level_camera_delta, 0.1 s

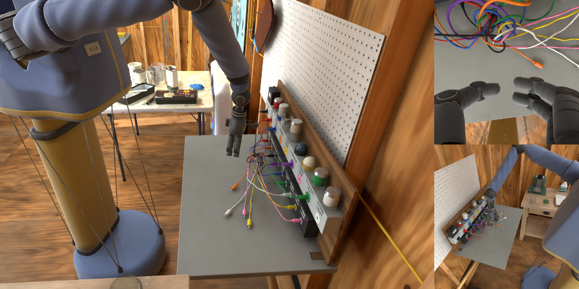R 84 704 1033, -6 100 3, -20 2 -98, 21, tips 0 -23 159, 15 21 160, -15 21 160. Base. Camera 837, 1 54 84, 100 -1 0

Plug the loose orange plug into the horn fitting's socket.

R499529463500459499499t500500500i500500500m500500500 B500500500
